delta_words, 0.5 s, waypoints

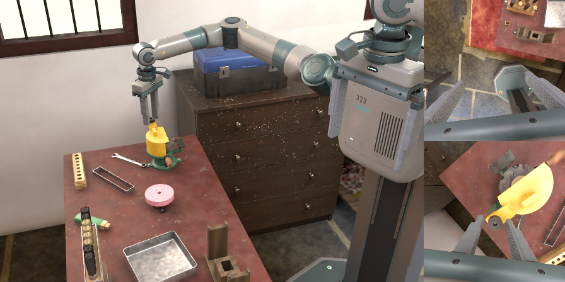R -239 820 1499, 1 100 0, -48 1 -88, 47. L 268 426 672, 0 100 0, -61 0 79, 128. Base. Camera 972, -1 52 85, 100 1 0

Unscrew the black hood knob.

R down 2 ccw 1 close 40 L right 0 tipaway 0 B500500500
